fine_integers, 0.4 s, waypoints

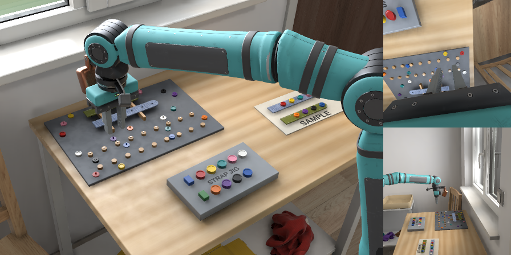R 759 142 142, 0 0 -100, 26 97 0, 25. Base. Camera 91 809 923, 43 -64 -64, -81 -59 4
75886,14190,14241,-4077,-31123,-6,2474,0,0,0

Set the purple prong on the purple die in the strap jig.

79054,11457,11880,-4777,-31035,-49,2474,-20,-5,-1
